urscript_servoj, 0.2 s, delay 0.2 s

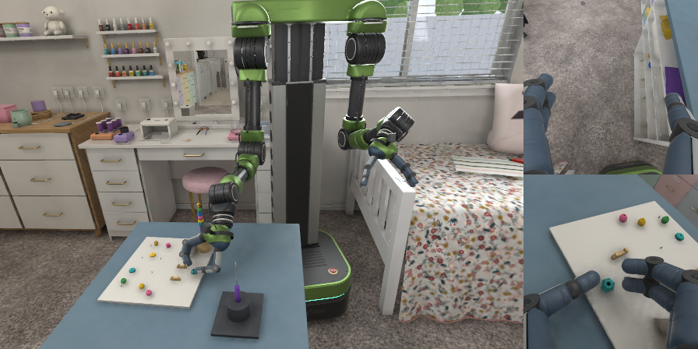R joints 21 4 90 13 -45 82, 607 -476 752, 42 -70 -58, -68 -66 31, 22, tips 0 -20 129, 12 20 130, -12 19 131. L joints 4 -11 134 51 -85 70, 509 141 919, 75 -13 -64, -18 -98 0, 126, tips 0 75 145, 12 -74 147, -12 -74 147. Torso joints 546. Camera 1308 -350 1333, -91 11 -40, 13 99 -3
servoj([0.3608, 0.0760, 1.5653, 0.2340, -0.7902, 1.4368]) # right
rq_move(210) # right
set_thumb([0.000, -0.020, 0.129]) # right
set_index([0.012, 0.020, 0.130]) # right
set_middle([-0.012, 0.019, 0.131]) # right
servoj([0.0757, -0.2004, 2.3336, 0.8819, -1.4868, 1.2159]) # left
rq_move(0) # left
set_thumb([0.000, 0.075, 0.145]) # left
set_index([0.012, -0.074, 0.147]) # left
set_middle([-0.012, -0.074, 0.147]) # left
set_torso([0.546])

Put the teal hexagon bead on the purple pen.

servoj([0.3636, 0.0802, 1.5176, 0.2550, -0.7501, 1.4088]) # right
rq_move(229) # right
set_thumb([0.000, -0.015, 0.129]) # right
set_index([0.012, 0.016, 0.130]) # right
set_middle([-0.012, 0.014, 0.131]) # right
